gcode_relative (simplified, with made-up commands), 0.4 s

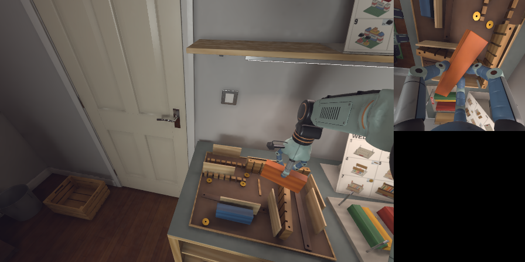R 518 -16 1088, 1 1 -100, 92 -38 0, 28, tips 0 -29 147, 15 12 144, -14 12 144. Base. Camera 55 229 1573, 78 18 -60, 22 -98 0

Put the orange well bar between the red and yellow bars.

G91 G1 X-9.2 Y-91.8 Z-0.5 A0.1 B0.1 C-13.8 S13.8
M100 (middle) -1.1 -1.2 -0.6
